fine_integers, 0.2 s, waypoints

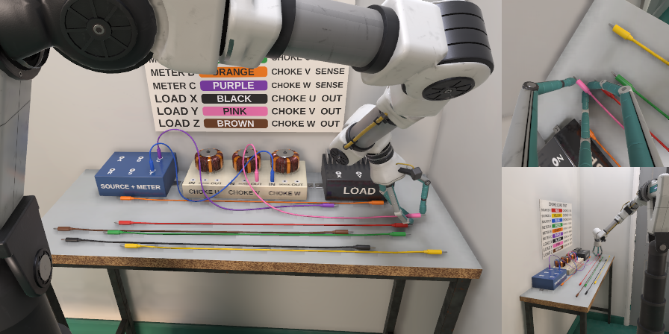R 336 -778 17, -4 -49 -87, 6 87 -49, 22, tips 0 -29 199, 9 6 200, -10 6 199. Base. Camera -383 -293 616, 86 -10 -50, -14 -99 -3
33584,-77843,1697,-999,-30197,7865,2162,0,-2927,19920,940,578,20007,-983,565,19922,0,0,0

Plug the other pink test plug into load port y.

33589,-77814,1788,-981,-29085,11194,2048,0,-2884,19837,904,554,20001,-884,535,19895,-1,53,1
